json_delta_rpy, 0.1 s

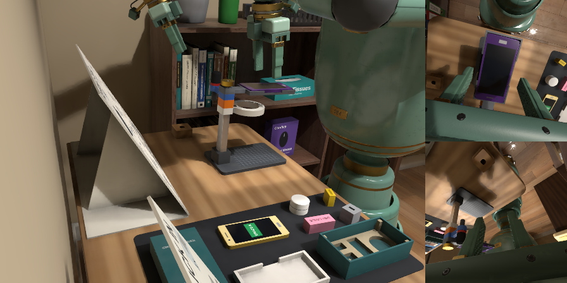R 488 -288 251, -38 26 -89, -52 -86 -2, 36. L 348 -64 239, -13 1 -99, 1 100 1, 70. Base. Camera 837 647 432, -40 -81 -42, -90 42 5

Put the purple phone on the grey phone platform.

{"left": {"position": {"x": -0.5, "y": 0.0, "z": 22.1}}}
